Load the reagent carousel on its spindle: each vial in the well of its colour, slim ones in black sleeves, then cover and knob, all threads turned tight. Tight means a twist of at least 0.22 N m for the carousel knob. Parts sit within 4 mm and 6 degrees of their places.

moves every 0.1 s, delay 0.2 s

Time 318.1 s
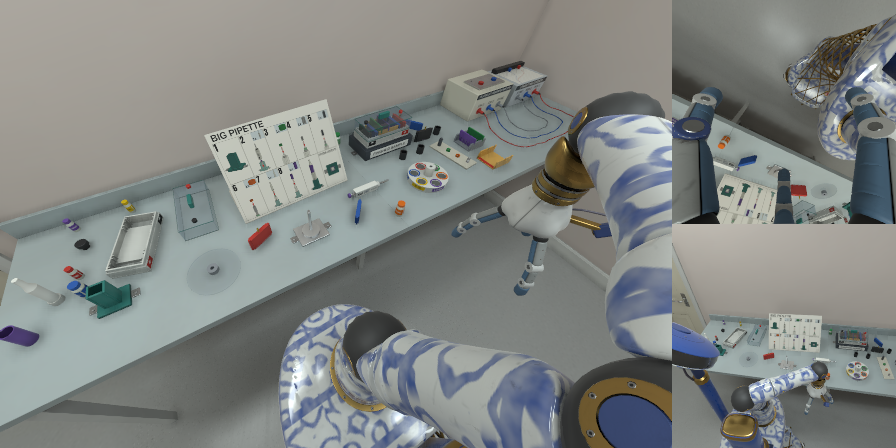C552 R578605318500600500415500448142t500418647i571541647m429541647e541541246

hold
B502496500
B506486499
B512472497
B517459495
B521449495
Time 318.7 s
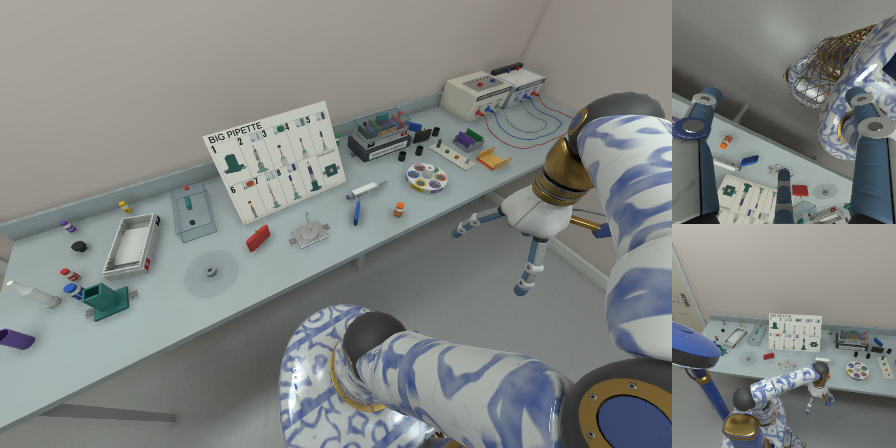C552 R579605318500600500415500448142t500418647i571541647m429541647e541541246

B523444494
B523443494
B521447494
B519454496
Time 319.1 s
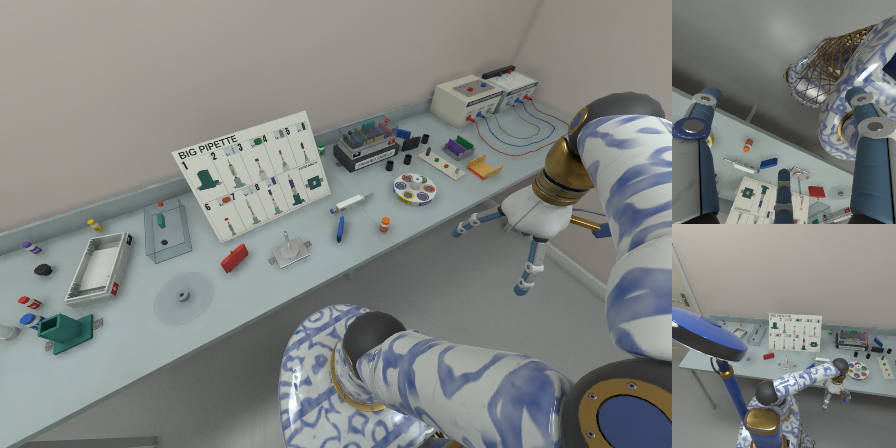C552 R578605318500600500415500448142t500418647i571541647m429541647e540541246

B514465497
B509479498
hold
hold
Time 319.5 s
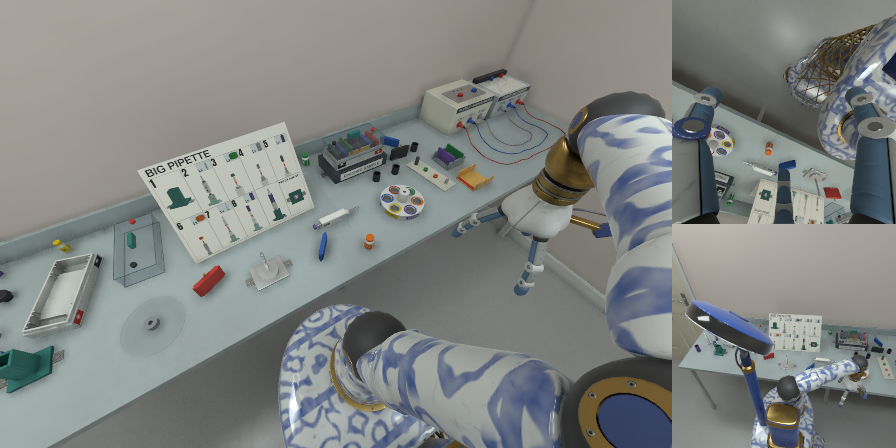C552 R578606318500600499415499448142t500418647i571541647m429541647e540541245

hold
hold
hold
hold
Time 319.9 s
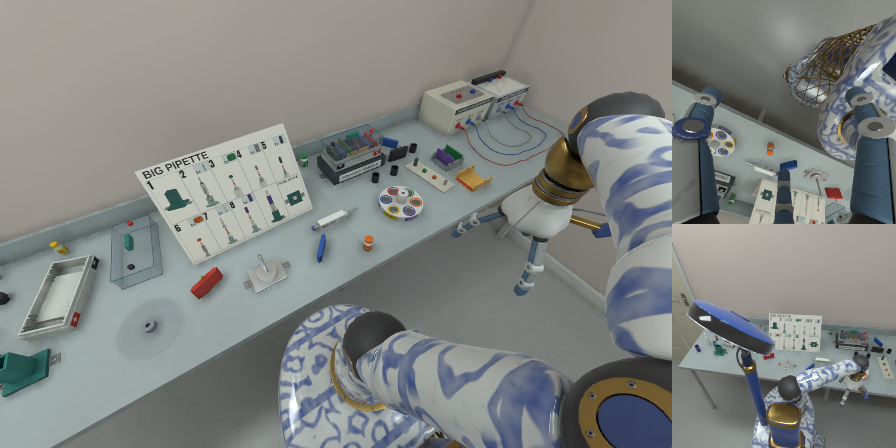C552 R578605318500600500415500448142t500418647i571541647m429541647e540541246

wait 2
R499498502500500499500
R497492508501499497500e492495506
R493484517502498495500e482490514
R487477529502497492500e473485523
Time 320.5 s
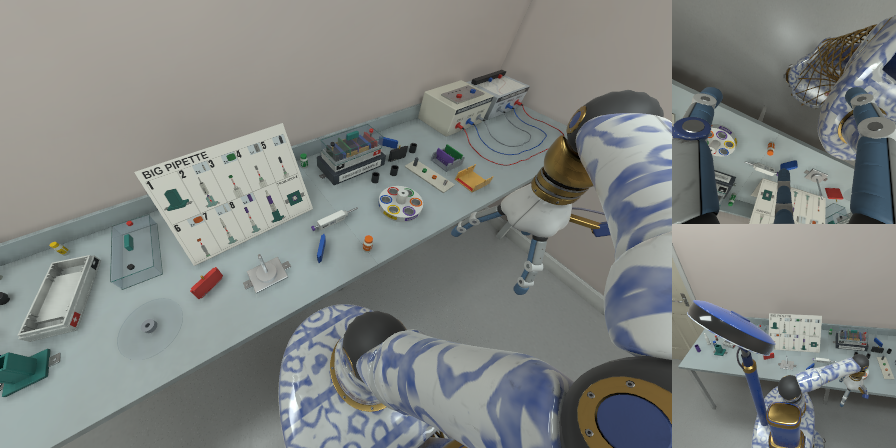C552 R578604319502600500415501448142t500418647i571541647m429541647e539540247

R480476541501495491500e468483534
R474482552500493491500e467484544
R470493561500491493500e469487553
R467506567499490497500e476491559
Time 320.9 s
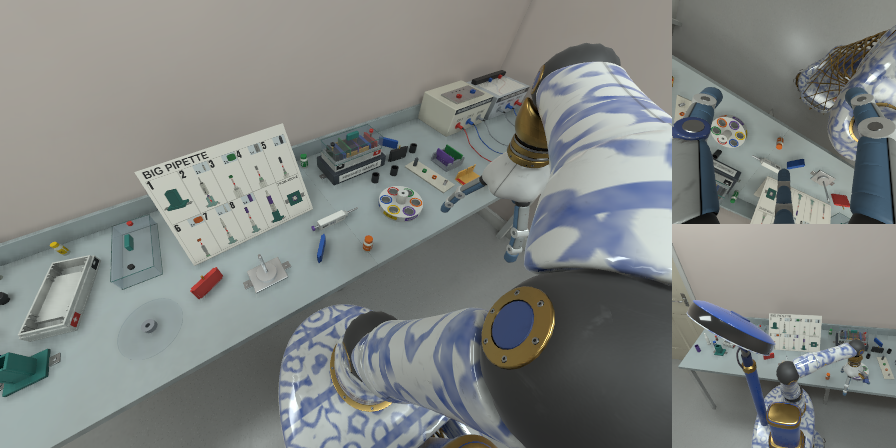C552 R571595335513599502419512442142t500418647i571541647m429541647e527534261

R465520568498489501500e486497562
R466531565498489505500e495502560
R468536556498490508500e503506554
R473535545499492510500e508508543
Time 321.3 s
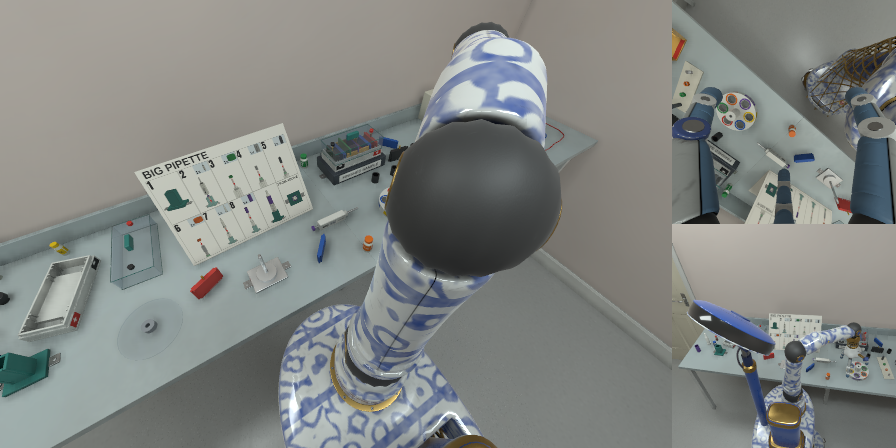C552 R557602362513599500429510430142t500418647i571541647m429541647e520532286

R479529533500495509500e510508532
R485520522501497507500e508506520
R493510510501498504500
hold
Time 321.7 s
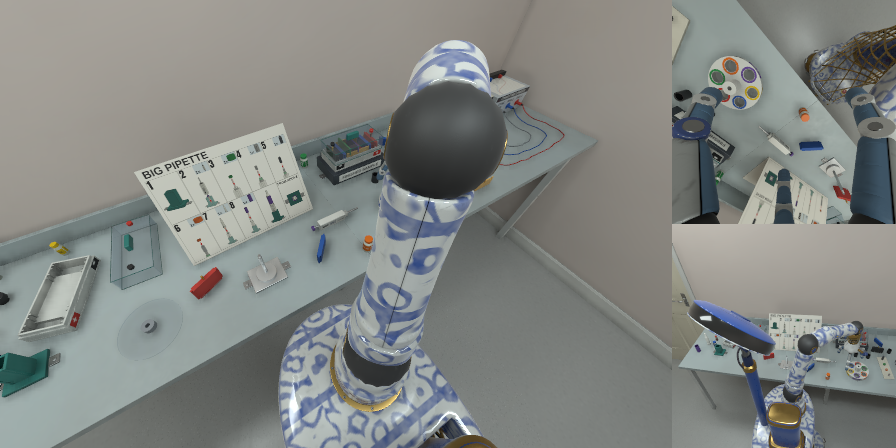C552 R548615377502600499434500425142t500418647i571541647m429541647e524535301

hold
R500499500
hold
R501502503t500505500i495497500m505497500
